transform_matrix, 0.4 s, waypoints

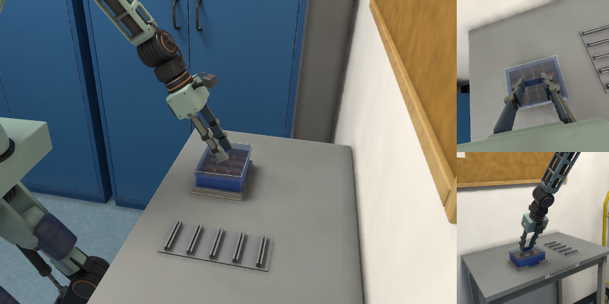R 542 185 92, 54 -2 -84, -6 -100 -1, 40. Base. Camera 677 -672 608, -12 85 -52, 99 15 2
matrix: 0.838 -0.057 0.543 0.542 -0.055 -0.998 -0.021 0.185 0.543 -0.012 -0.839 0.092; gripper: 0.040
base: 0.000 0.000 0.000

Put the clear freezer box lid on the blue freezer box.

matrix: 0.853 -0.058 0.518 0.542 -0.047 -0.998 -0.035 0.185 0.519 0.005 -0.854 0.084; gripper: 0.031
